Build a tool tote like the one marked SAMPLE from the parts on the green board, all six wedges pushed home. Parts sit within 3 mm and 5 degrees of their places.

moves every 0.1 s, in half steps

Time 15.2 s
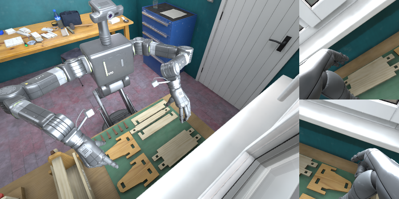C550 R460650302534591525558500419072t515488623i515605624m506544575r490540567l479538563e359615348 L533650355493600495442500581096t515512623i521394624m504394625r487393622l472396602e556623447

hold
Rl500500498
Li499500500m500504500
Rl500500499 Li498500500m500524497r500516501l500505502
Rl500501499 Li496500500m501551480r500543492l502529507
Li495500500m502555456r502562465l506558491
Lm502534456r503548448l507558463
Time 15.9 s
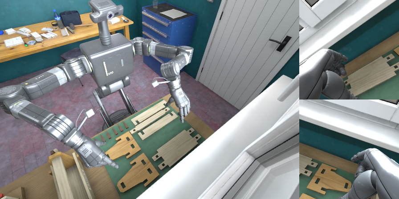C550 R460650302534591525558500419072t515488623i515605624m506544574r490540566l479539560e359615348 L533650355493600495442500581083t515512623i518395624m505433614r487425619l473414608e556623447

Lm501512473l505533455
Ll501507467
Lm500501495l500500489
Lr500499495l500500495
hold
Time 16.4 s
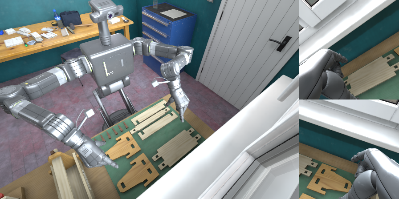C550 R460650302534591525558500419072t515488623i515605624m506544574r490540566l479539560e359615348 L533650355493600495442500581071t515512623i515396624m506456575r490460569l479461562e556623447

hold
hold
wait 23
R501510498t500503501i500493502 L498508496499500502500t500497501i500501500
R505528493499500502500t500505502 L493522485497500505500t500496501i500505501
R510556482498500503500 L489546468493500510500t500498501i499500500
